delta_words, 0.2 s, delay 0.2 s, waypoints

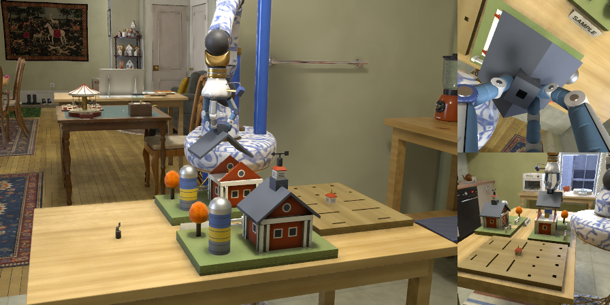R -33 244 1509, 0 100 0, -94 0 -35, 23, tips 0 -39 146, 8 6 145, -9 5 145. Base. Camera 488, 0 21 98, 100 -2 0

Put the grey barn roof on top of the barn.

R right 47 down 56 away 10 tipaway 1 ccw 1 close 14t500516495i495490495m505490495 B500500500
